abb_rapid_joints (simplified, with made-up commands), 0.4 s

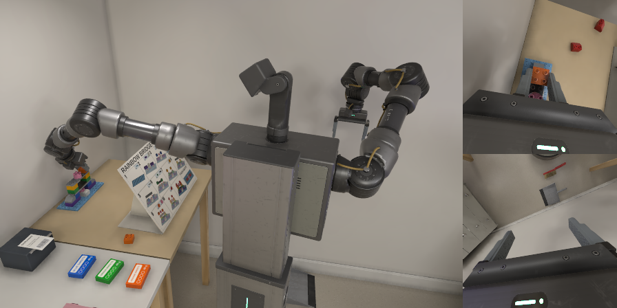R joints 130 18 -122 87 -74 38 153, 562 -206 277, 0 0 -100, 0 100 0, 110. L joints 49 121 -112 69 10 43 -84, 113 881 119, 58 13 -80, 22 -98 -1, 30. Torso joints 670. Base. Camera -829 -187 833, 84 32 -45, 36 -93 1
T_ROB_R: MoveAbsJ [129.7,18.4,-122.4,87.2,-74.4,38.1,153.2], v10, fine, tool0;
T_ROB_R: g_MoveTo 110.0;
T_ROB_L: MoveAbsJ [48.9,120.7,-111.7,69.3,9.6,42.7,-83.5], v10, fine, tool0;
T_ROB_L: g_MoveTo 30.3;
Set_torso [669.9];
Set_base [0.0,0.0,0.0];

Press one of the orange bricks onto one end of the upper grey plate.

T_ROB_R: MoveAbsJ [129.7,18.0,-122.3,86.9,-74.5,38.3,153.2], v10, fine, tool0;
T_ROB_L: MoveAbsJ [49.2,119.1,-112.8,68.3,9.2,42.3,-83.6], v20, fine, tool0;
T_ROB_L: g_MoveTo 0.0;
Set_base [-0.1,0.0,0.0];
